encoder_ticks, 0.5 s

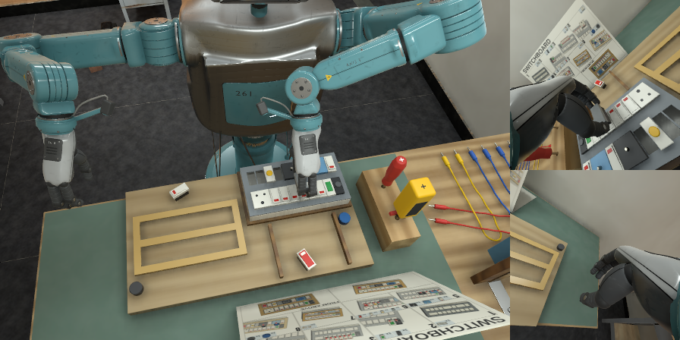R joints 124 86 -83 124 78 -90 51, 456 -399 193, 0 0 -100, 97 -26 0, 44, tips 15 17 124, 21 76 126, 5 76 125. L joints 145 20 -115 129 81 -73 113, 444 64 131, 1 1 -100, -100 -10 -1, 40, tips 15 -19 124, 21 -74 125, 4 -75 125. Torso joints 208. Camera 842 -78 854, -51 5 -86, 9 100 0
3457,3023,1102,3462,2933,1028,2631,44,15,17,124,21,76,126,5,76,125,3700,2277,743,3511,2966,1223,3334,40,15,-19,124,21,-74,125,4,-75,125,208

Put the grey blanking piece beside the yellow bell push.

3457,3023,1102,3463,2934,1029,2632,44,15,17,124,21,76,125,5,76,125,3698,2148,799,3555,2996,1190,3508,25,17,-44,118,21,-58,122,4,-66,123,208
